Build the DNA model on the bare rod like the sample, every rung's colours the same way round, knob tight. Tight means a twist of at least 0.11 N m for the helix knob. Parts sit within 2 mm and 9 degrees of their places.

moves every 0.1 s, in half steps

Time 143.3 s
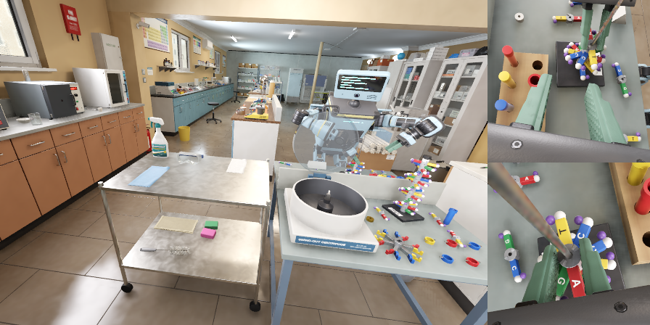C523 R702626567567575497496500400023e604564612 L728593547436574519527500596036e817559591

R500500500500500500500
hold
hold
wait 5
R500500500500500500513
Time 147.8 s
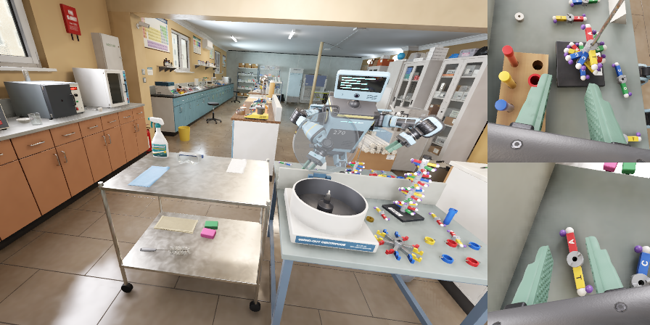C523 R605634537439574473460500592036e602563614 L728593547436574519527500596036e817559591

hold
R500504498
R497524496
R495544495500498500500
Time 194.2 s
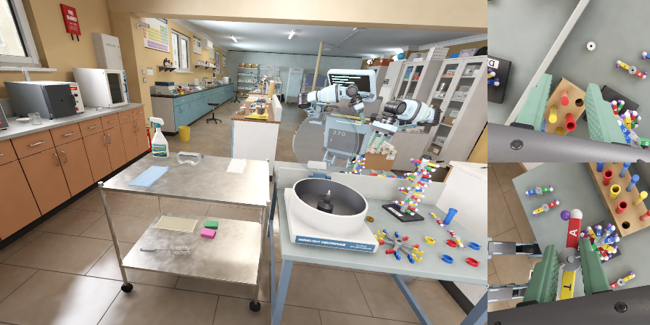C523 R701563580550585485471500404022e612538630 L683579514475597493474500597036e768541545

R521542473500504500500
R511524480
hold
hold
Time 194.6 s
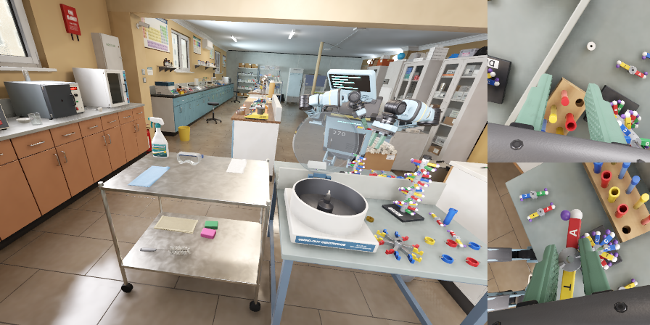C523 R704569576550585484469500405022e615540627 L683579514475597493474500597036e768540545

hold
R498498484500502500500
R496500468500502498500
R495502460500502498500
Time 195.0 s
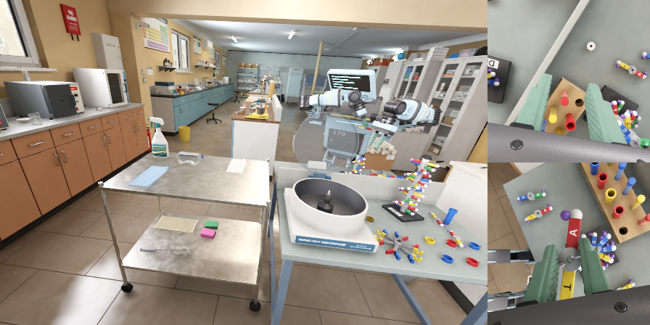C523 R704569573550585484468500405022e615541626 L683579514475597493474500597036e768540545

R493504461498504498500
R494506469
R497508480
R499508490
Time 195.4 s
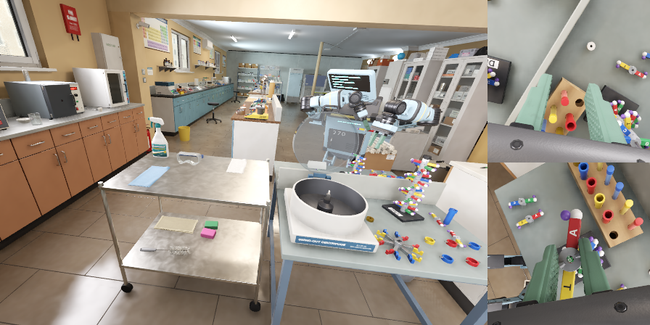C523 R703570566550585482467500406022e617542624 L683579514475597493474500597036e768540545

R500508498
R500508500
R500510500
R500514500
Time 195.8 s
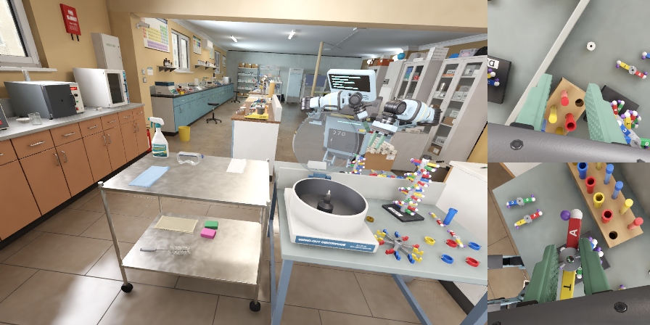C523 R703572566550585482467500406022e617543624 L683579514475597493474500597036e768540545

R500514500e496500503
R500508500
hold
hold
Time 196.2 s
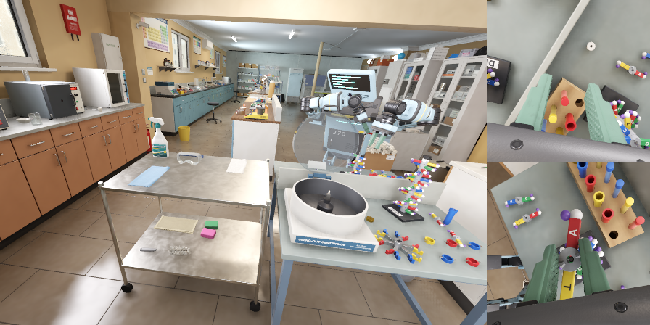C523 R703574566550584482467500406022e617543624 L683579514475597493474500597036e768540545

R500528500
R500558500502502500500
R500586500
R498602498
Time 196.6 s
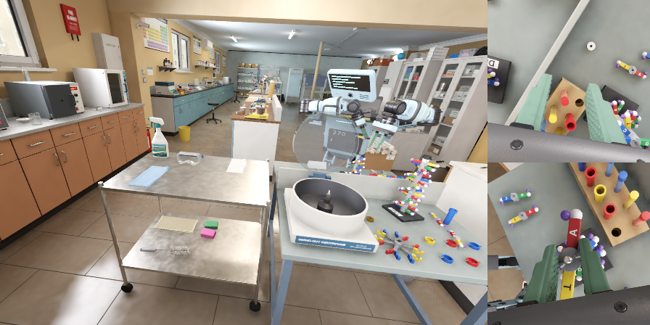C523 R703585566550585482466500406022e615549624 L683579514475597493474500597036e768540545

R498606498
R500600500
R500578500e494534499
R500554500e498522498
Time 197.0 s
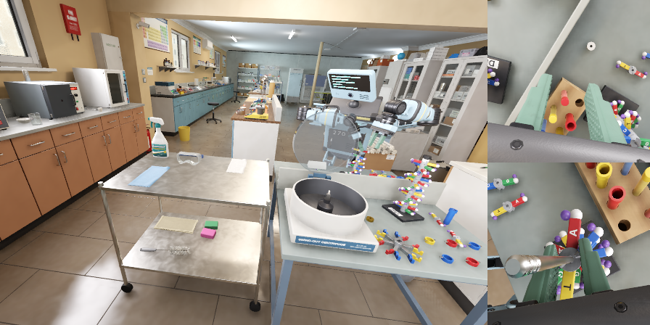C523 R703604566551584483466501406022e613559623 L683579514475597493474500597036e768540545

R498534500e500514498
R500524500e498510500
hold
R500504500
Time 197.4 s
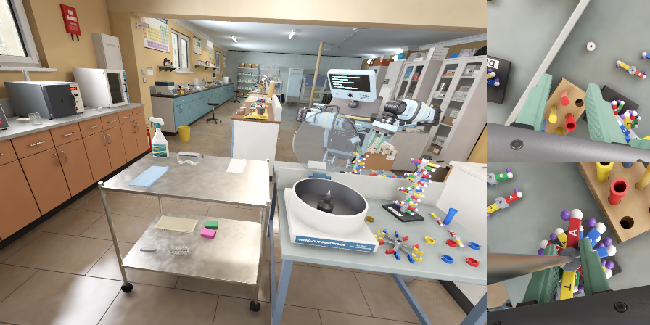C523 R703610566551584482466500406022e613561622 L683579514475597493474500597036e768540545

hold
hold
R500500500
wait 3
R500500500500500500514
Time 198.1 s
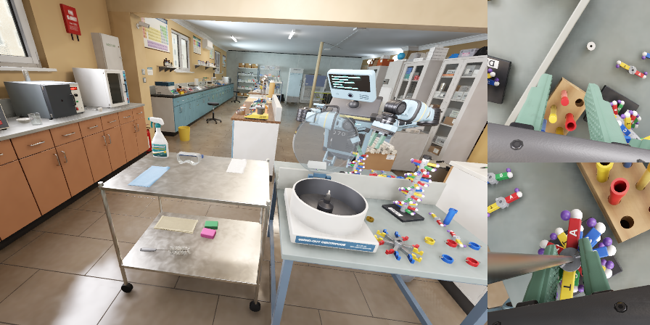C523 R703610566550584482466500406022e613561622 L683579514475597493474500597036e768541545

hold
hold
hold
R500498500
R490480503
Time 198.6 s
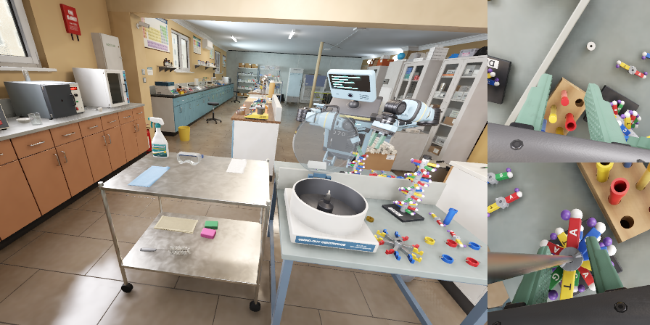C523 R703610566550585482466500406036e613561622 L683579514475597493474500597036e768541545

R479456507
R469448510500504500500
R465456513500508498500
R450472515500522498500
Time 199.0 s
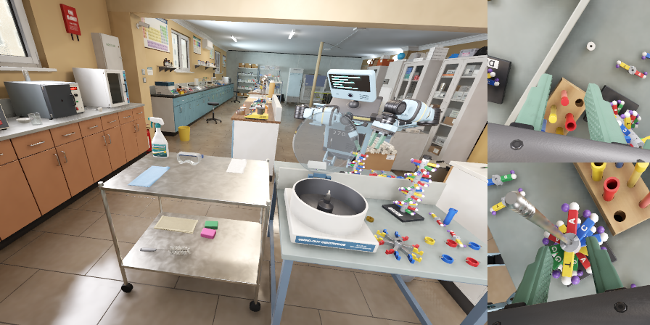C523 R697601568550584481463500407036e608557627 L683579514475597493474500597036e768541545

R432490517500540498500
R422508519502554502500
R424522516505560507500
R433538511509562509500e482468533
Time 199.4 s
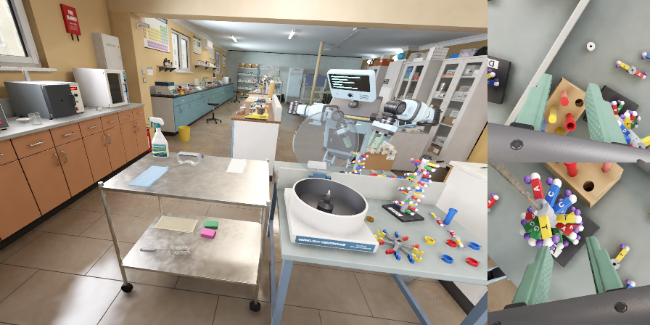C523 R681602571539585465433500426036e599552638 L683579515475597493474500597036e768541545

R442548504509562509500
R451554495505562503500
R456558488498562498500
R461560481487558496500
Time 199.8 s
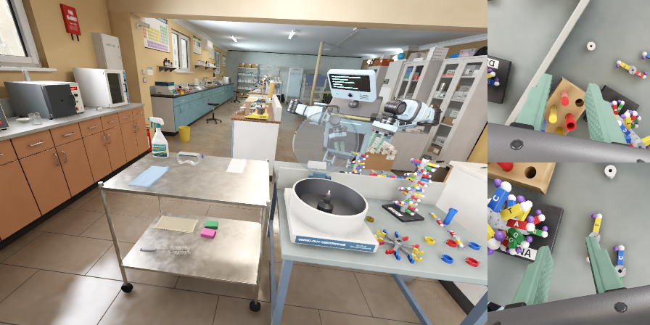C523 R670613571518587454407500463036e598551640 L683579514475597493474500597036e768541545

R467562476477554495500
R474566473475544497500
R478570475476534499500
R488564484482520498500
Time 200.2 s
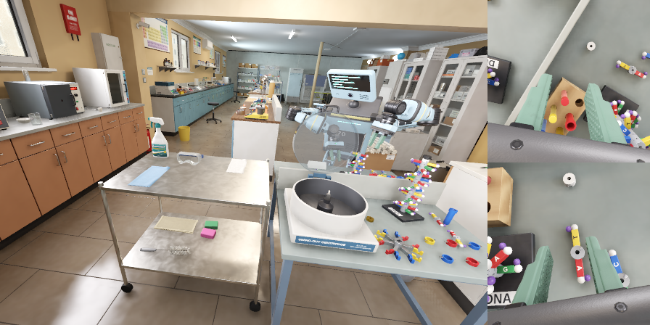C523 R664627565503578437400500495036e597564637 L683579514475597493474500597036e768540545

R495554491490510499500e503548494
R497534494496504501500e505522493
hold
hold
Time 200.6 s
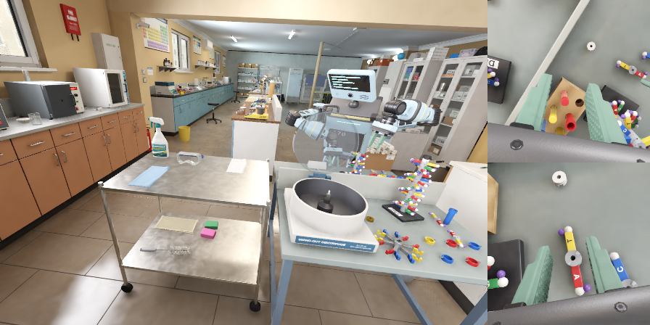C523 R664635564500575433400500500036e598571636 L683579514475597494474500597036e768541545

hold
R501522496
R503544494
R503552492500498500500
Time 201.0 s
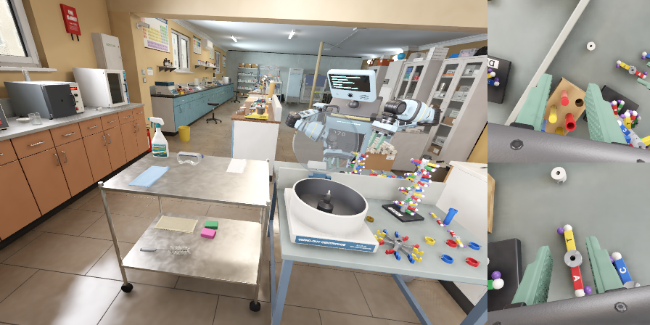C523 R664638564500575433400500500036e599574635 L683579514475597493474500597036e768541545

R503550492e507530495
R503546494e507526495
R501538496e509524495
R499528496e504518499
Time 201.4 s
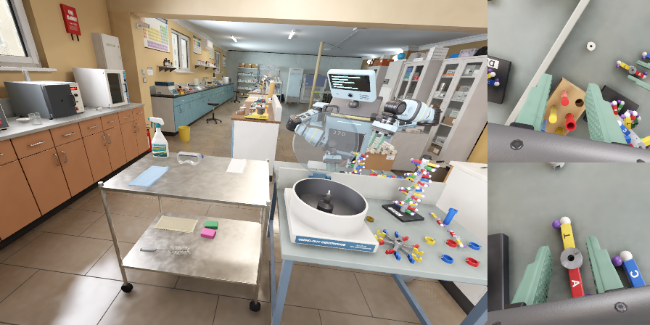C523 R665648562501575433400500499036e601580634 L683579514475597493474500597036e768541545

R500520498e504514499
R500512498e502508500
R500508500e500504500
hold
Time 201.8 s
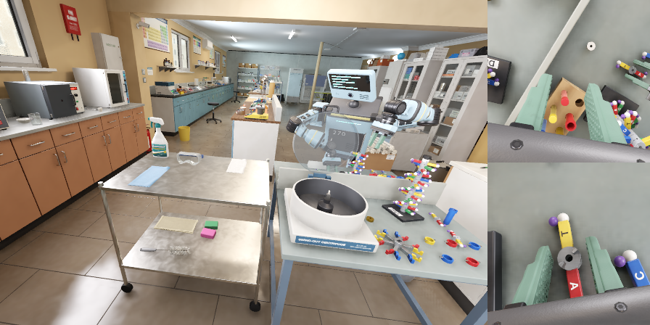C523 R665652562501574433400500499036e601582634 L683579514475597493474500597036e768540545

R500500500
hold
hold
R500500500500500500464
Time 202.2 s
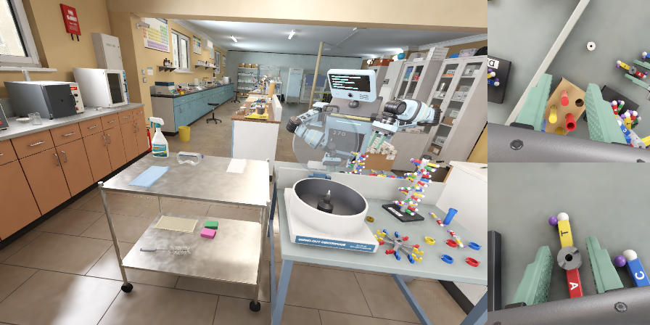C523 R665652562501574433400500499036e601582634 L683579514475597493474500597036e768540545

hold
hold
hold
R500496500
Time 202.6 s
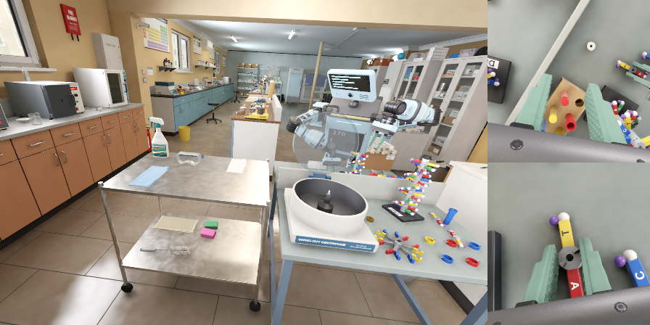C523 R665652562501575433400500499023e601582634 L683579514475597493474500597036e768540545

R501470504
R501438508500498500500
R508408513500488500500e483432510
R517392518502478500500e484412514
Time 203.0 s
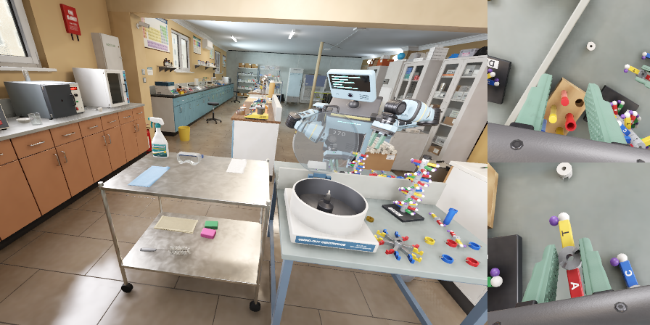C523 R666637564504574433400500493023e599574635 L683579514475597494474500597036e768541545

R525384523502468500500e481400525
R534382528504458499500e484398530
R538384529504452501500e489398538
R540384529502448502500e493404541
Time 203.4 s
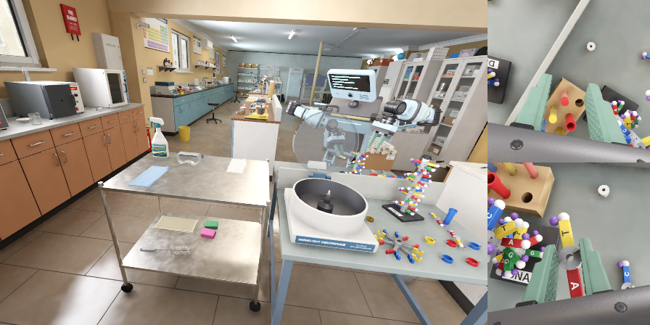C523 R673612570524576440407500463023e596553642 L683579514475597494474500597036e768540545

R540394529502450500500e497424539
R538398527502452500500e502438532
R538408527502454500500e503460522
R540408527500452500500
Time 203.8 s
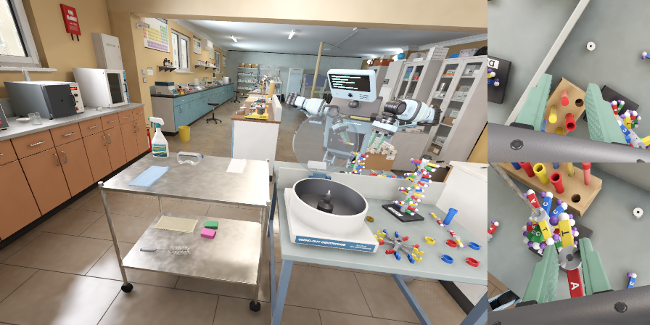C523 R679593575540577451423500437023e596539648 L683579514475597493474500597036e768540545

R544410526500448500500
R550412524500442498500
R553426517497438496500
R552440509497438496500
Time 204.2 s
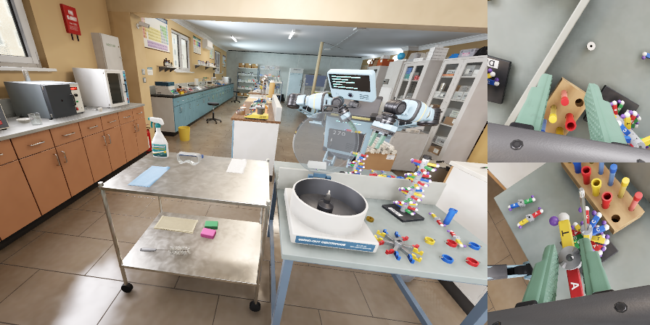C523 R689575580557576470454500411023e598541645 L683579514475597493474500597036e768540545

R549456501499440496500
R544470494499446496500
R537486487499458496500
R530496482498470498500e537512459
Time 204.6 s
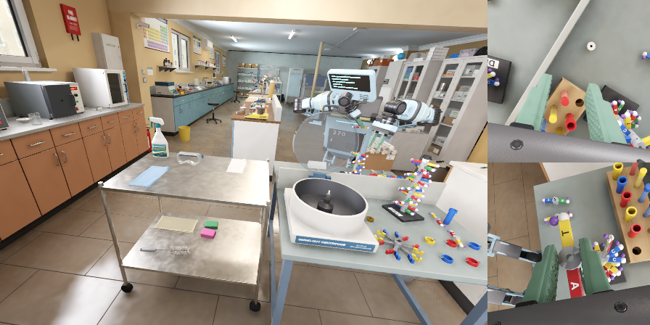C523 R700568578567574496494500400023e606546632 L683579514475597493474500597036e768540545

R518500487498484498500e523504477
Re507502493
hold
hold
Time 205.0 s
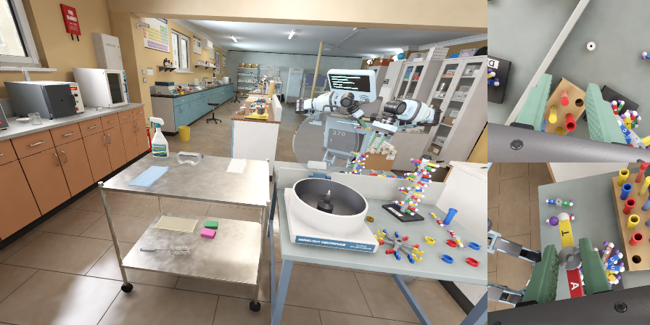C523 R701568577567574499499500400023e609547629 L683579514475597493474500597036e768541545

R502500482
R503500465
R505504459502502500500
R505506461
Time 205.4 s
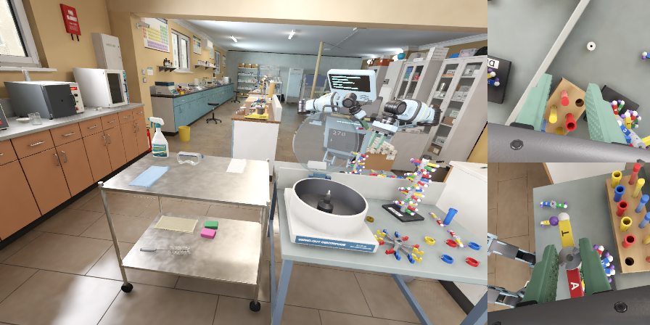C523 R702568571567574499498500400023e612548626 L683579514475597493474500597036e768541545

R504508469
R501508480
R501508490
R499508496
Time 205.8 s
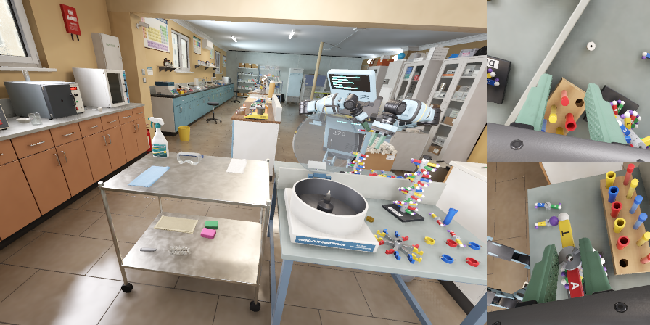C523 R702570567567574499498500400023e615549623 L683579514475597493474500597036e768541545

R500510500
R500512500
R500514500
R500514500
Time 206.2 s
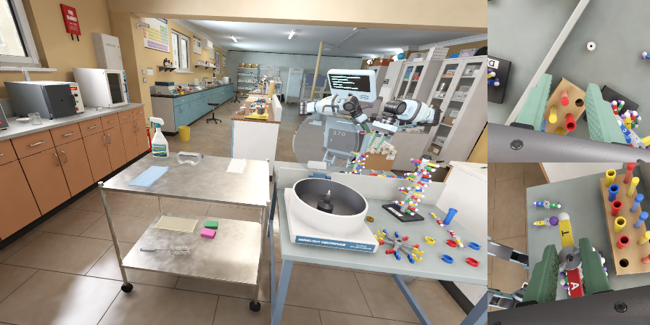C523 R703573567567574499498500400023e615550623 L683579514475597493474500597036e768541545

R500510500
hold
hold
R500528500
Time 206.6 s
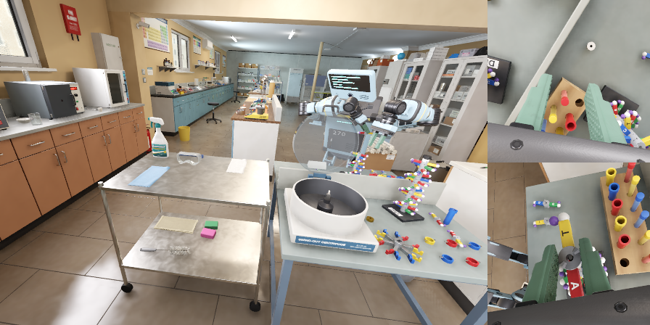C523 R703574567567574499498500400023e615551623 L683579514475597493474500597036e768541545

R500558498500502500500e488522504
R498586498
R498600498
R498598498
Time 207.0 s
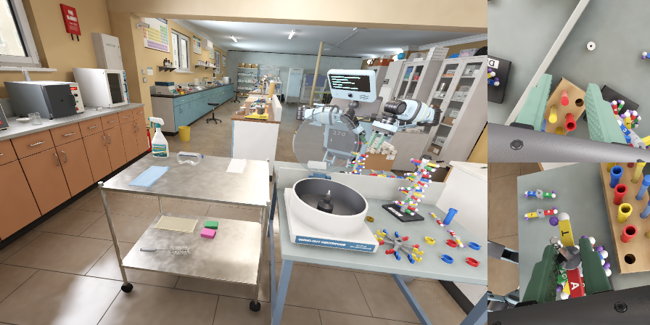C523 R703590567568574498497500400023e612559623 L683579514475597493474500597036e768541545

R498584498
R498564498
R498544498
R498528498
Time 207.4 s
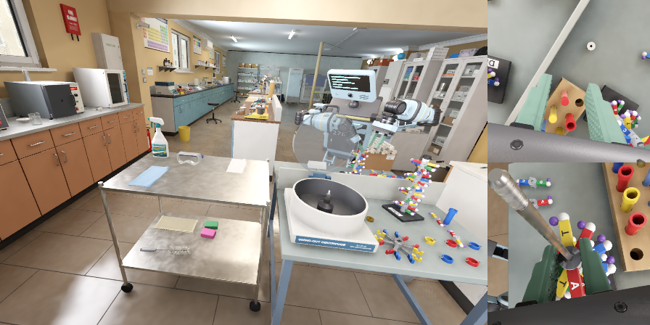C523 R703605567568574499498500400023e611567623 L683579514475597493474500597036e768541545

R498516498
hold
hold
R500500500500500500500
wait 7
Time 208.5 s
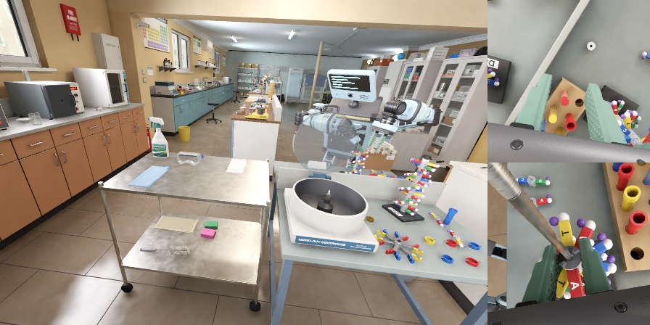C523 R703606567568574498497500400023e611568623 L683579514475597493474500597036e768541545

R500500500500500500513
hold
hold
hold
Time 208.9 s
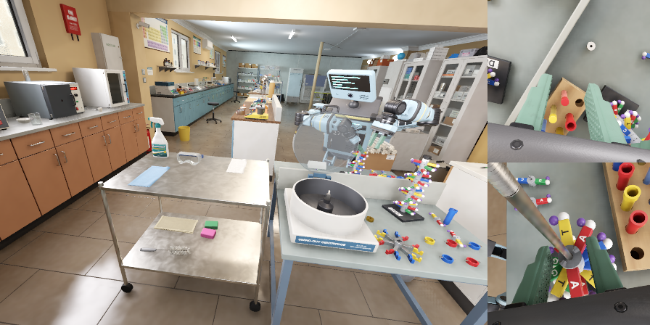C523 R703606567568574498497500400036e611568623 L683579514475597493474500597036e768541545

R496494501 L503500495500502502500
R482476500500500502500 L518496481497506510500
R467458498 L532494467494510519500
R460454499 L541492458495514525500
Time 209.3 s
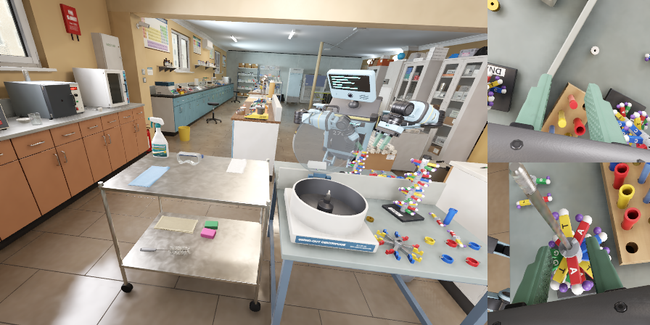C523 R699601567567574498497500400036e609566625 L687578511468594493478500598036e774543544

R453462498500500502500 L540494456496514527500
R428476494499502506500 L537494461497512525500
R408494490499504508500 L528496472496510519500
R389512487501504508500 L514496484
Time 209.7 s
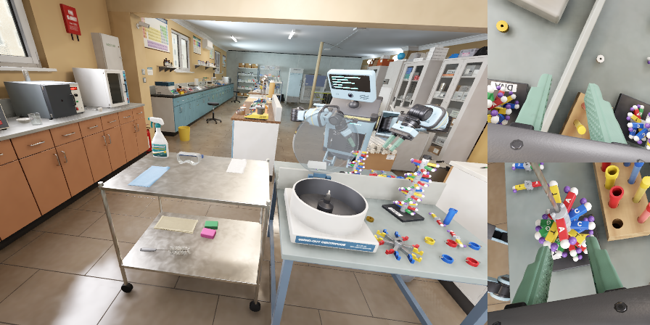C523 R681596565564577497495499400036e604563630 L695577502450587494488500599036e786549544

R379526486501504510500e468504535
R379536486501504510500e472508532
R381542486501504508500e476514530
R383550488501506504500e476524530
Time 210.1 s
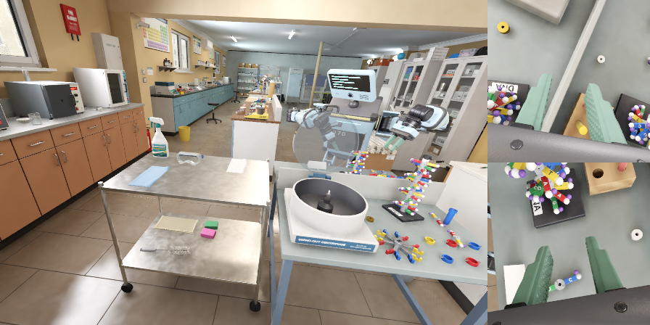C523 R655604562559581495492500400036e598565637 L695577502450587494488500599036e786549544

R388550489498508502500e478526529
R388556495500510500500e480530529
R391556497499512496500e483532524
R393562498499514494500e485536524
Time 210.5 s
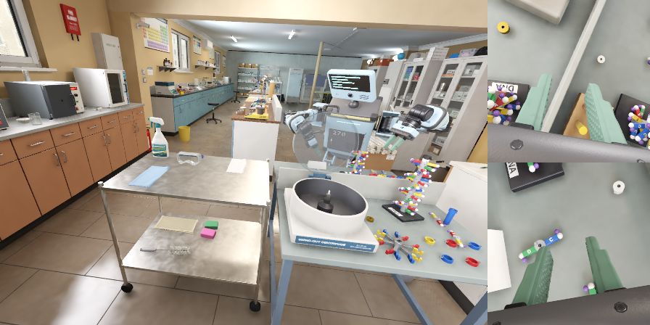C523 R634615560560580491486500401036e593572642 L695577502450587494488500599036e786549544

R395562498497516494500e489536522 L500500500
R401562501497516492500e492536517
R413560502497514492500
R434558503499512494500
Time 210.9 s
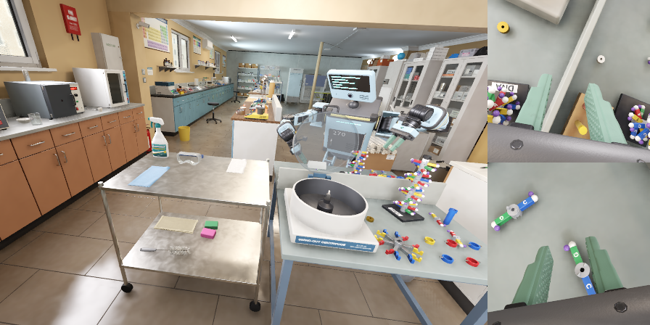C523 R613628561563576483475500403036e592580646 L695577502451587494488500599036e786549544

R458544500497508496500
R482524500
R496508501
R500500500500500500500
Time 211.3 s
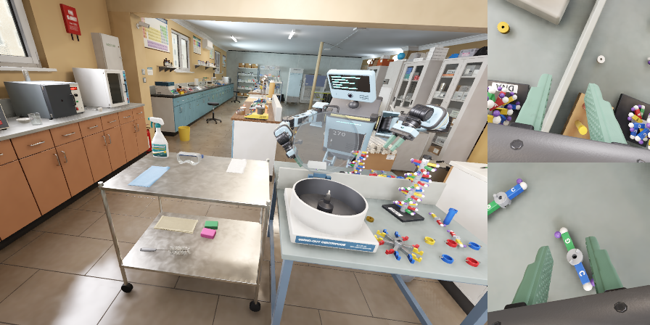C523 R608634561564575480472499404036e592583646 L695577502450587494488500599036e786549544

hold
hold
R506524499
R510546497502498500500
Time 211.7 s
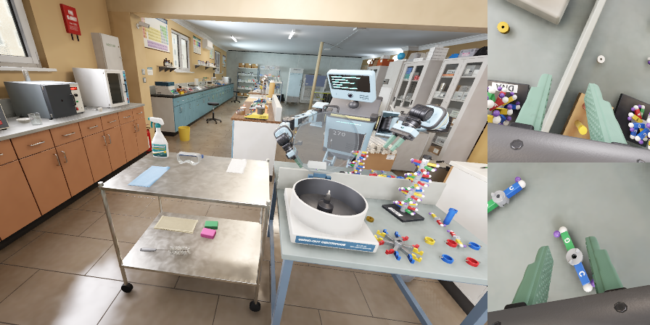C523 R608636561564575480471499404036e593584646 L695577502450587494488500599036e786549544

R512558496
R512554496500498500500
R508548499
R506538499
